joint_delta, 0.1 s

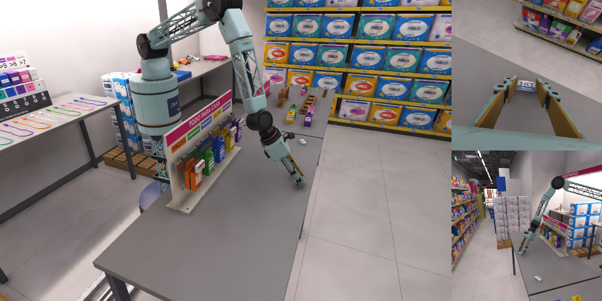R joints 24 68 91 104 24 -142, 980 -272 880, 55 19 -81, 32 -95 0, 53. Torso joints 340. Base. Camera 1068 -1280 1574, -36 79 -50, 91 41 -1

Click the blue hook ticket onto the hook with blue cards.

R500498502499500500491 B500500500
